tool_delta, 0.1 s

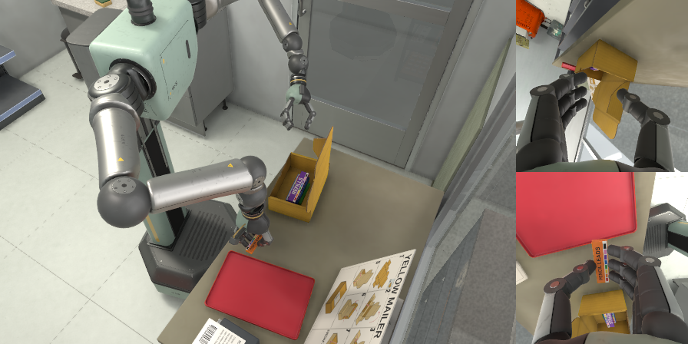R -35 985 566, 1 100 0, -86 0 52, 16, tips 0 -18 144, 23 16 147, 0 16 146, -23 16 146. L 122 964 1027, -3 52 -85, 98 17 7, 45, tips 0 32 145, 23 -30 146, 0 -30 146, -23 -30 147. Base. Camera 1934, -2 77 64, 100 3 0

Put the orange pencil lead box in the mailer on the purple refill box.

R469490495500500519485t500515494i500491497m500491497r500491497 L500500500500500500499t500499500i500500500m500501500r500499500 B500500500
